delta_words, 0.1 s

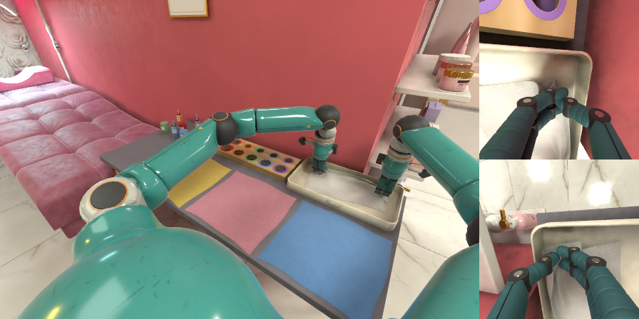R 449 479 536, 13 98 17, -60 21 -77, 0, tips 0 -8 146, 12 4 147, -12 6 148. L 287 476 649, 19 95 25, 58 -31 75, 0, tips 0 1 141, 12 5 143, -12 7 142. Base. Camera 503, -1 55 83, 100 2 0

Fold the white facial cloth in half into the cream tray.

R down 1t500511496i500491497m500489496 L right 0t500483489i500514491m500513492 B500500500
